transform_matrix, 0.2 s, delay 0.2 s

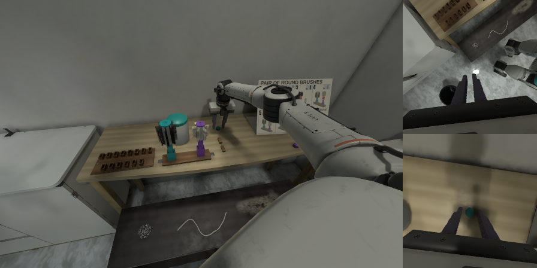R 623 -519 25, 16 -8 -98, -44 -90 0, 46. L 441 268 268, 6 -8 -100, -81 -59 0, 15. Base. Head -35 40. Camera 139 -49 523, 62 -44 -64, -58 -81 0
right matrix: 0.885 -0.437 0.159 0.623 -0.430 -0.899 -0.079 -0.519 0.178 0.002 -0.984 0.025; gripper: 0.046
left matrix: 0.584 -0.810 0.061 0.441 -0.806 -0.587 -0.079 0.268 0.099 -0.003 -0.995 0.268; gripper: 0.015
base: 0.000 0.000 0.000
head: -0.619 0.699

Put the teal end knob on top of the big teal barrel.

right matrix: 0.885 -0.437 0.162 0.624 -0.429 -0.900 -0.080 -0.519 0.181 0.002 -0.984 0.016
left matrix: 0.584 -0.810 0.060 0.441 -0.806 -0.587 -0.079 0.268 0.099 -0.003 -0.995 0.268
